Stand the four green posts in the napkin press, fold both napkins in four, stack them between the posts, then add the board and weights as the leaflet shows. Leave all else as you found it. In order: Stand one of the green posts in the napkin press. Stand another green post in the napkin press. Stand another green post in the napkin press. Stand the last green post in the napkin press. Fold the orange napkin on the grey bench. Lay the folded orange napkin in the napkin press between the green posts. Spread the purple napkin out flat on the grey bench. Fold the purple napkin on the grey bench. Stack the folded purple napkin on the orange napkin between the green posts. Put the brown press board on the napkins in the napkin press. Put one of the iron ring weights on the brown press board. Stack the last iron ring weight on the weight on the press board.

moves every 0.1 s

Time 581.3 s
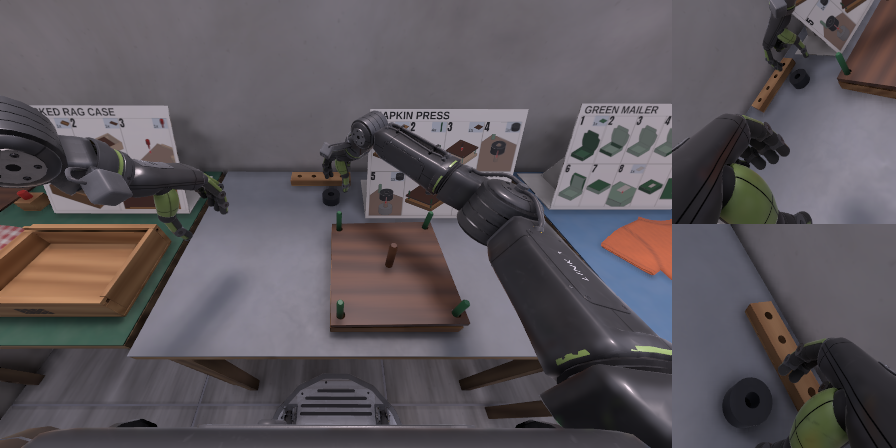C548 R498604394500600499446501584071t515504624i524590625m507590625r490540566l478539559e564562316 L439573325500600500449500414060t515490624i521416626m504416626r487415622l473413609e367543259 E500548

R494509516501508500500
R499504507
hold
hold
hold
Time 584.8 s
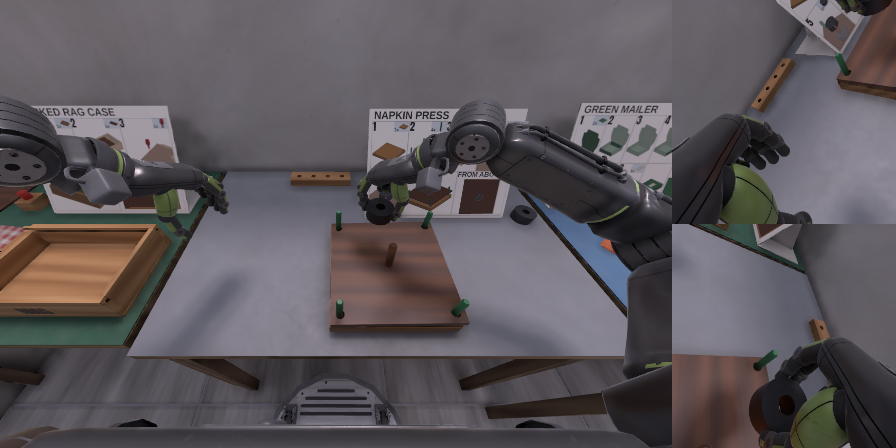C548 R523581338500600501417499556049t515515624i524578625m506580625r490543556l478542551e608556296 L439572325500600500449500414060t515490624i521416626m504416626r487415622l473413609e367543259 E500548

R519490465499492500500e522495478
R512497477499495500500t503532492i498483497e512497486
R506500489i498484497m500484496e506497493
R502499497500499500500t503531492
hold
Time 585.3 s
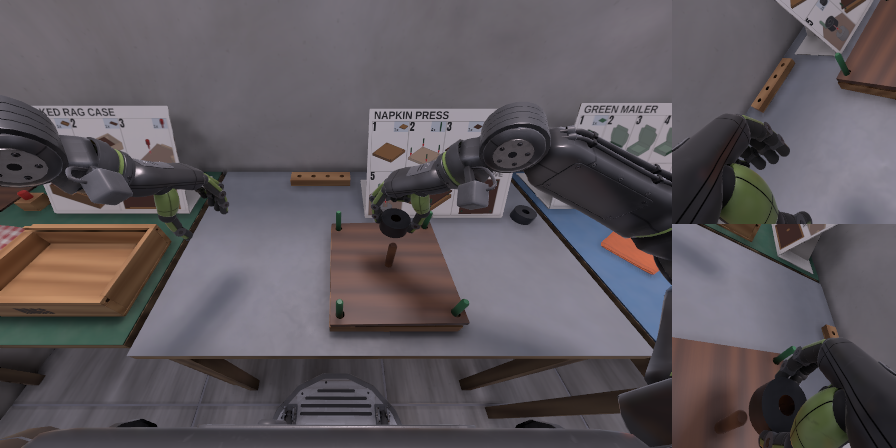C548 R527580330500600501414500550049t515515624i524578625m507580625r490543556l478542551e615555288 L439572325500600500449500414060t515490624i521416626m504416626r487415622l473413609e367543259 E500548

hold
R500505491500500499500
R501511484500500497500
R501513483501500497500
R501512487501500498500
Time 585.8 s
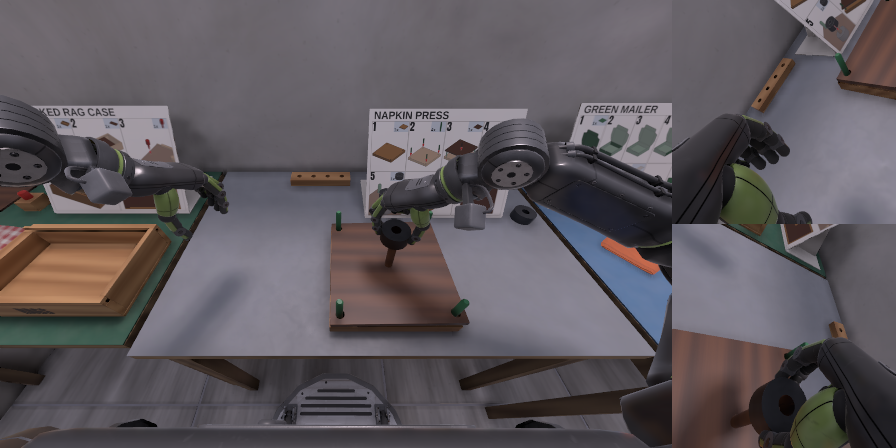C548 R528584324503600501414502550049t515515624i524578625m507580625r490543556l478542551e616556287 L439572325500600500449500414060t515490624i521416626m504416626r487415622l473413609e367543259 E500548

R500512493
R500511497
R501511499
R501510499
R501506499
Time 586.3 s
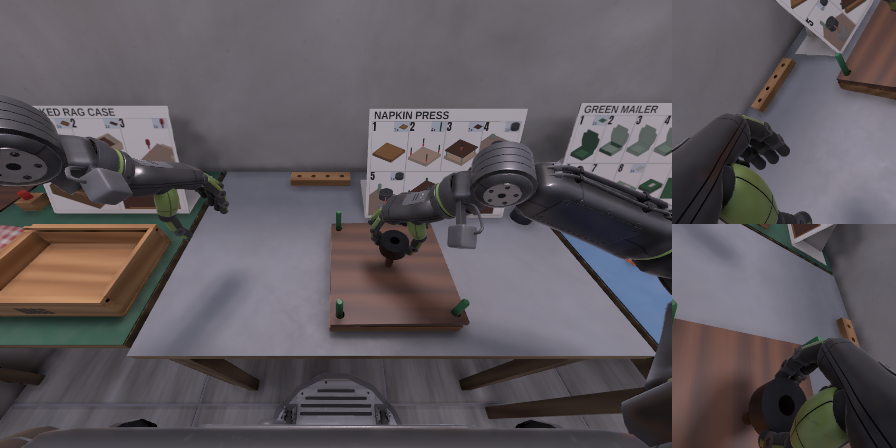C548 R528590323504600501414503550049t515515624i524578625m507580625r490543556l478542551e617558285 L439572325500600500449500414060t515490624i521416626m504416626r487415622l473413609e367543259 E500548

hold
hold
R500499499
R500501499
R500509499
R501518499
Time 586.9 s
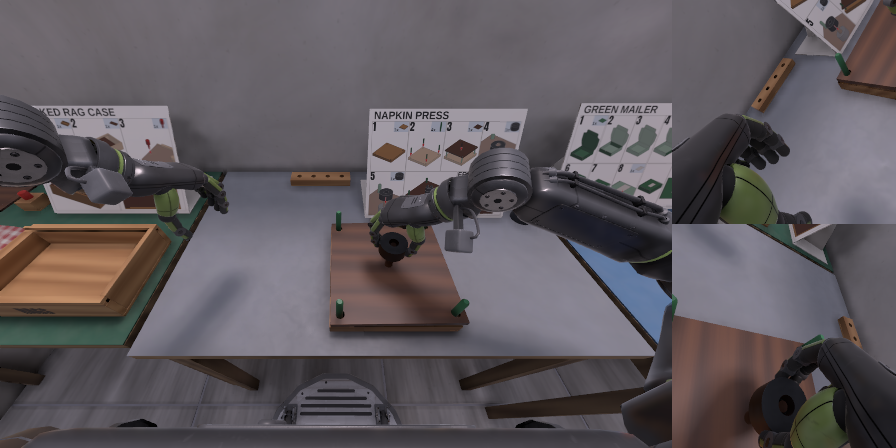C548 R528593323503600501414502550049t515515624i524578625m507580625r490543556l478542551e617559285 L439572325500600500449500414060t515490624i521416626m504416626r487415622l473413609e367543259 E500548

R501522499
R501522499
R501521499
R501519499
R501514499
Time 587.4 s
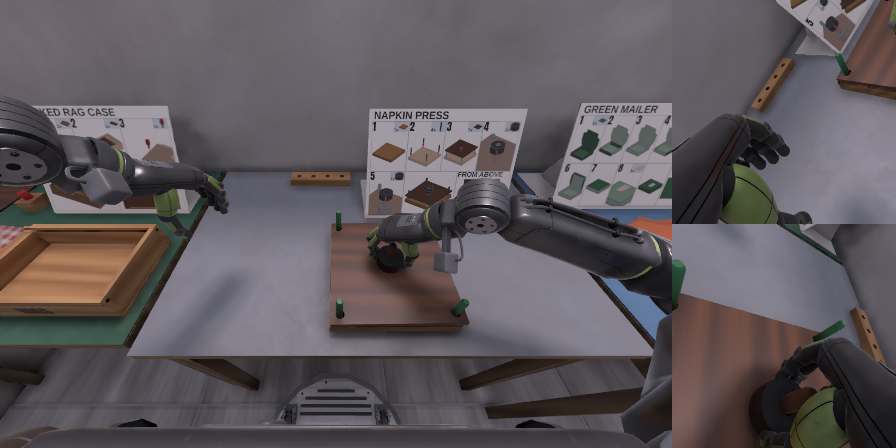C548 R528604323503600501414502550049t515515624i524578625m507580625r490543556l478542551e618564283 L439572325500600500449500414060t515490624i521416626m504416626r487415622l473413609e367543259 E500548

R501509499
R500505499
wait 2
R501502499
hold
R500500499
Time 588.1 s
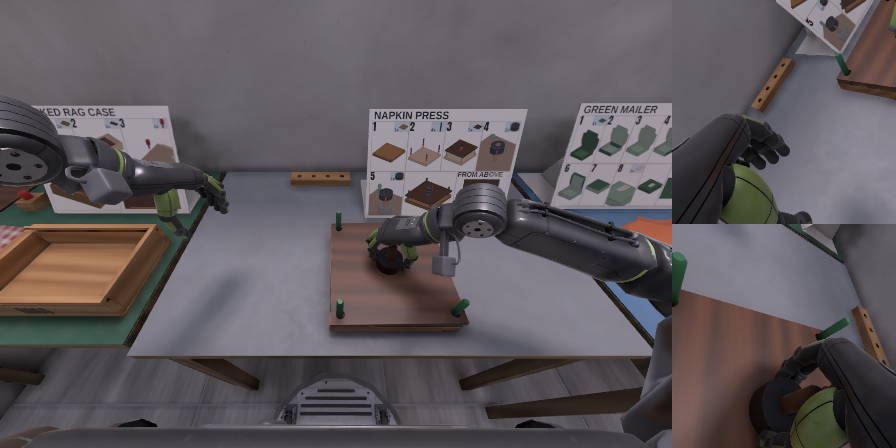C548 R528606324503600501414502550049t515515624i524578625m507580625r490543556l478542551e618565282 L439572325500600500449500414060t515490624i521416626m504416626r487415622l473413609e367543260 E500548

hold
hold
hold
R500499499
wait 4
R501502499t501515498i499492499m500492499
R501503499t500499500i500501500m500501500
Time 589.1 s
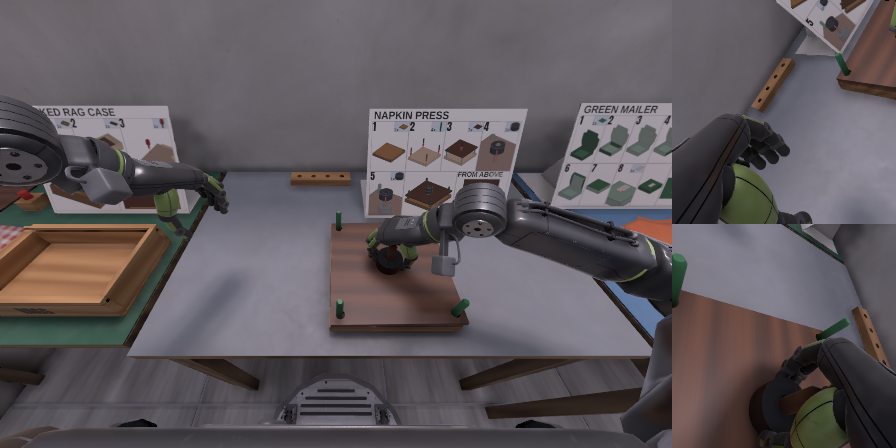C548 R528605323503600501414502550049t515515624i524578625m507580625r490543556l478542551e618565282 L439572325500600500449500414060t515490624i521416626m504416626r487415622l473413609e367543260 E500548

R501503499t500498500i500502500m500502500
Rt500496500i500504500m500504500
Rt500488500i500511500m500511500r500498502l500499502
Rt500487500i500513500m500513500r500497504
Rt500492500i500508500m500507500r500498507l501498505
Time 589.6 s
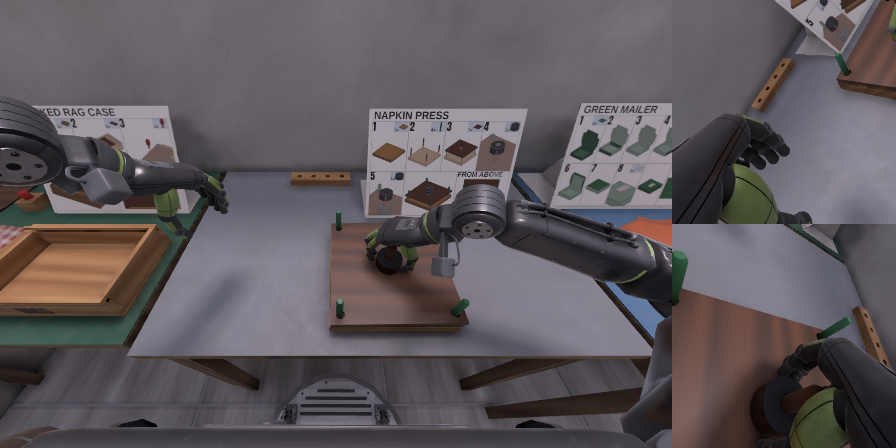C548 R528606323503600501414502550071t515504625i524589626m507591626r490541558l478541553e618565282 L439572325500600500449500414060t515490624i521416626m504416626r487415622l473413609e367543260 E500548

Ri500502500m500500499l500499504
Rt500501500i500499500r500500503l500500503
Ri500499500m500498500r500500502l500500502
R501490499r500500502
R501475499l500500502
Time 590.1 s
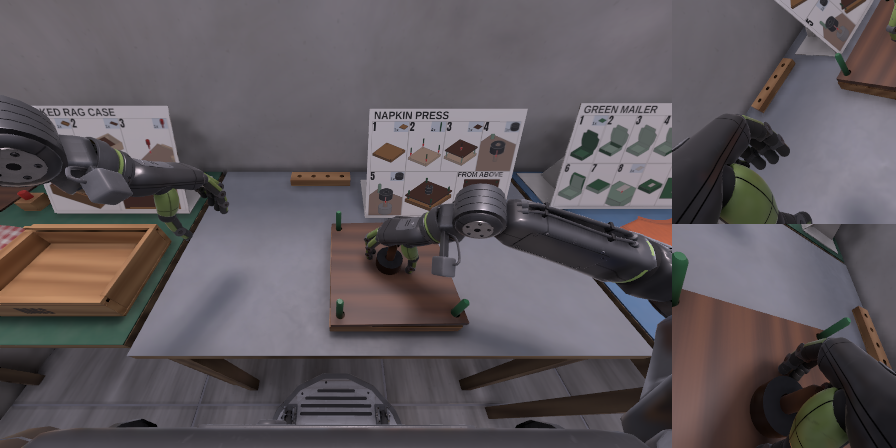C548 R528605323503600501414502550074t515502625i524591626m507591625r490540564l478540557e618565282 L439572325500600500449500414060t515490624i521416626m504416626r487415622l473413609e367543260 E500548

R500464499r500500502l500500501
R499462499m500499500l501499502
R505464500500501500500t500503500i500498500m500498500l501499501
R514468502500503500500t501514500i499493500m500493499r500500498l501500499
R531477506500507500500t500506500i500497500m500497500r499500500l501500500
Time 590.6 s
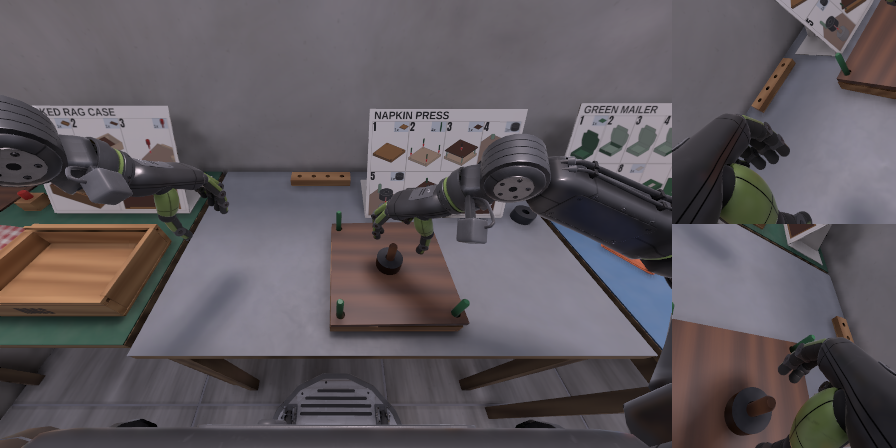C548 R530587324504600501414502551071t515504625i524590626m506590625r490540566l479539559e619557284 L439572325500600500449500414060t515490624i521416626m504416626r487415622l473413609e367543260 E500548

R550488510500511500500t500498500i500501500m500501500r500500501l500500501
R563494513500514501500r500500501
R566495514500515501500m500503500
R565496514500515501500
R564496514500515500500
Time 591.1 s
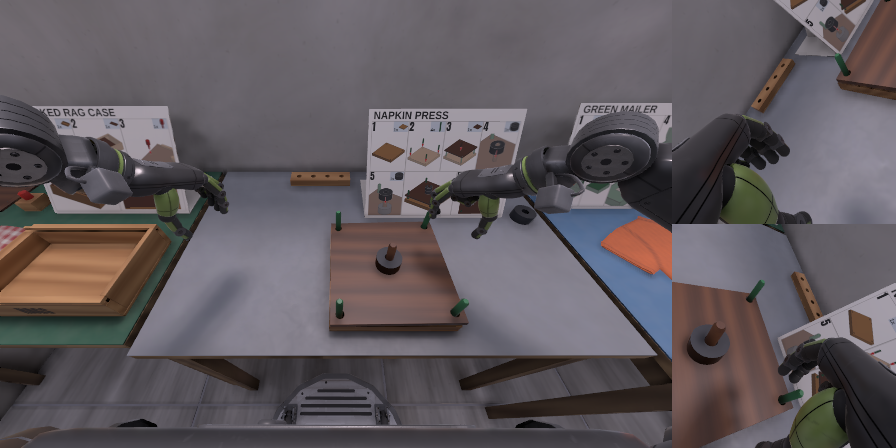C548 R562581331502600500430501571070t515504625i524590626m507590625r490540566l479539560e629554262 L439572325500600500449500414060t515490624i521416626m504416626r487415622l473413609e367543260 E500548

R563498516500515500500
R561502519500515500500
R558509523501515500500
R556514526501515500500
R554519529500515500500
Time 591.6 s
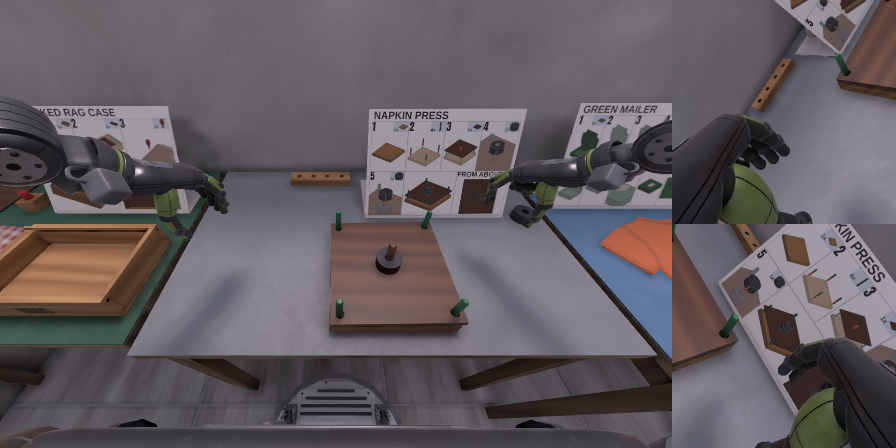C548 R594583342501600500452500588070t515504625i524590626m507590625r490540566l479539560e631552253 L439572325500600500449500414060t515490624i521416626m504416626r487415622l473413609e367543260 E500548

R552523532500515500500e499502511
R551525534501515500500
R550524534501515500500
R550525534500515500500
R550524535501515500500
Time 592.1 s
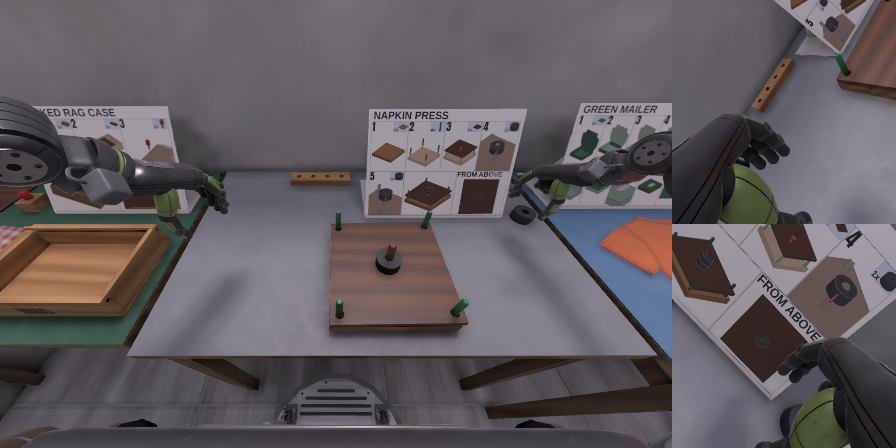C548 R622595360500600499478501598070t515504625i524590626m507590625r490540566l479539560e629556262 L439572325500600500449500414060t515490624i521416626m504416626r487415622l473413609e367543260 E500548

R547523533501514500500
R544522531501513499500
R534517524501510499500
R521512516501507499500
R510505509501504499500
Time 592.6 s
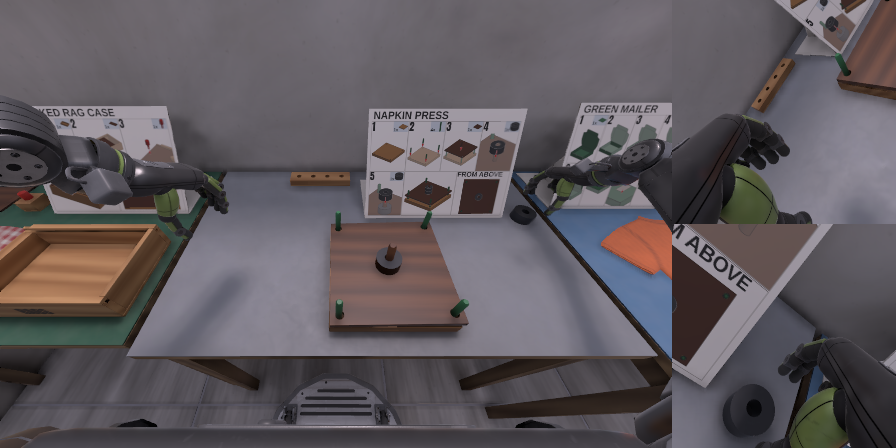C548 R643606373499600500499500600070t515504625i524590626m507590625r490540566l479539560e621560278 L439572325500600500449500414060t515490624i521416626m504416626r487415622l473413609e366543259 E500548

R503501503
hold
R499500499500500500500
hold
hold
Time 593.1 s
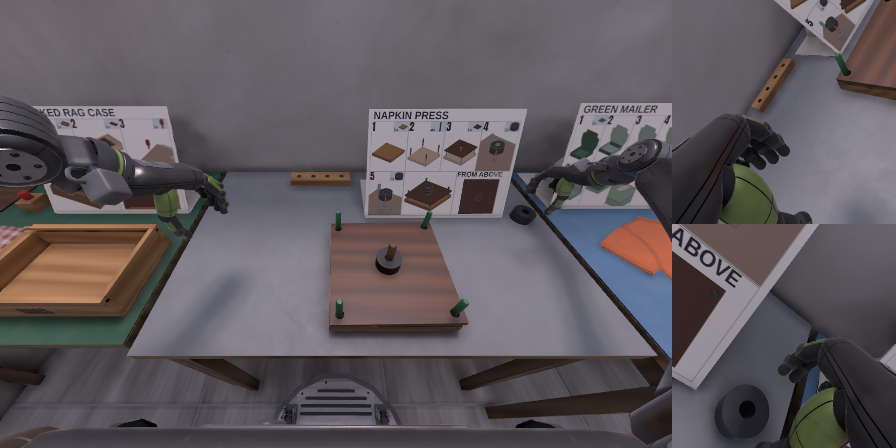C548 R644606375500600500500500600070t515504625i524590626m507590625r490540566l479539560e620560280 L439572325500600500449500414060t515490624i521416626m504416626r487415622l473413609e366543259 E500548

R495505499
R490512496
R488518494
R490520494m500499500
R494520496t500510500i500489500m500488500
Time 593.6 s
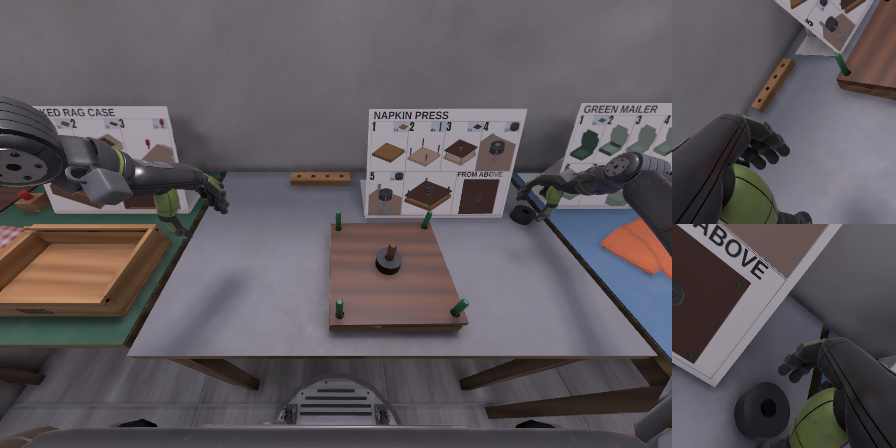C548 R640611373500600500500500600070t515504625i524590626m507590625r490540566l479539560e622563276 L439572325500600500449500414060t515490624i521416626m504416626r487415622l473413609e367543259 E500548

R497519499
R498513500t500510500i500489500m500488500
R499506499t500504500i500500499m500499500
Rt501508499i499497499m500496499r500500499l500500499
Rt502522497i499491499m500491498r500500497l500500497
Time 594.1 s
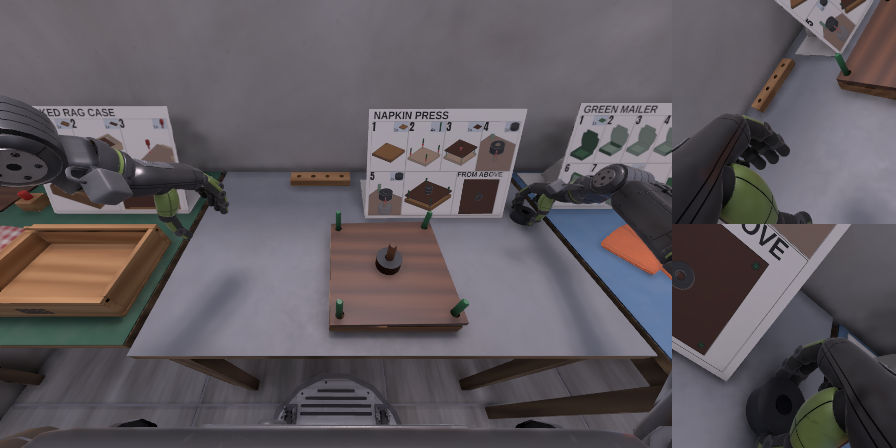C548 R639618373500600500500500600053t515513625i524581625m506581625r490540566l479539560e622565276 L439572325500600500449500414060t515490624i521416626m504416626r487415622l473413609e367543260 E500548

Rt502533492i499483498m499483495l501500497
Rt502531493i499484498r500500497
Rt502534491i498480497m499480495r500500497l501501497
Rm500481495
R499492499r500500497e502493498
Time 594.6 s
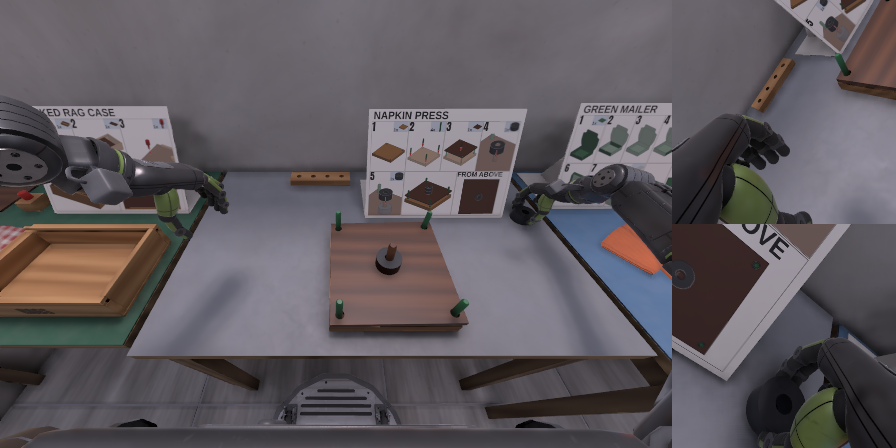C548 R639618373500600500500500600049t515514625i524579625m505578625r490540561l479540555e622565276 L439572325500600500449500414060t515490624i521416626m504416626r487415622l473413609e367543260 E500548

R499480499r500500497l500500498e503488498
R497468498501499500500
R492463494501498500500t503535490i498482496r500501497l500500498
R482463485500494500500
R468464475500489500500t503534491l500501498
